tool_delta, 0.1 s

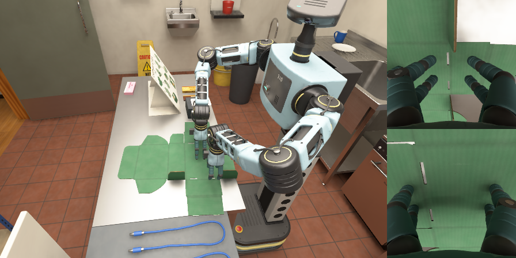R 50 820 789, 0 100 0, 5 0 -100, 112, tips 18 -66 131, 19 66 131, -19 66 131, -19 -66 131. L 105 771 600, 0 100 0, 4 0 -100, 46, tips 18 32 131, 19 -31 131, -19 -32 131, -19 31 131. Base. Camera 834, 2 66 75, 100 -2 0

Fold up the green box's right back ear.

R501500509500501500489t501502502i500498500m500497501r500507503 L499501501500500500500t500500500i500500500m500501500r500501500 B500500500
